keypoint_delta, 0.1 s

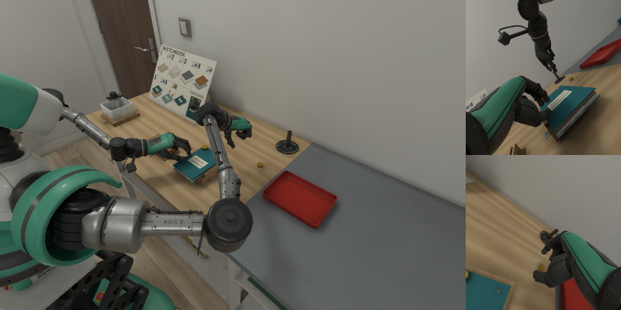R 16 523 724, 13 98 12, 72 -18 67, 25, tips 15 19 125, 15 74 125, 6 44 74, -10 40 66, -21 39 59. L -178 568 697, 62 75 24, -70 66 -27, 12, tips 15 -34 124, 24 -61 125, 6 -60 125, -10 -40 66, -22 -39 60. Base. Camera 638, 0 63 78, 100 1 0

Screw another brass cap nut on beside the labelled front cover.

R555510491494499496487504491t500500500i500500500m500500500l500500500 L502510503480517493515486506t497524502i500500500m500500500l500500500 B500500500
